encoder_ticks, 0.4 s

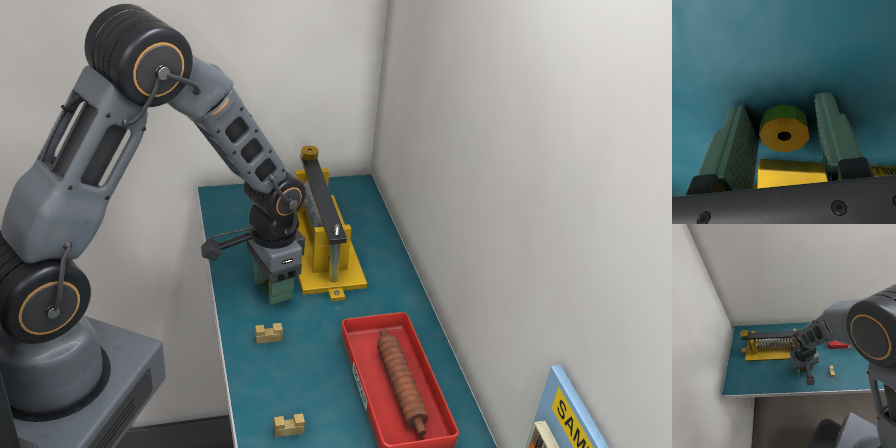R joints 29 27 122 0 30 11, 389 -185 15, 0 0 -100, 65 76 0, 44. Torso joints 469. Camera -534 -579 898, 76 24 -60, 35 -94 6
2382,2358,3439,2046,2393,2179,44,469

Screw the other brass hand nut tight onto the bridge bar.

2382,2358,3439,2046,2394,2179,21,469
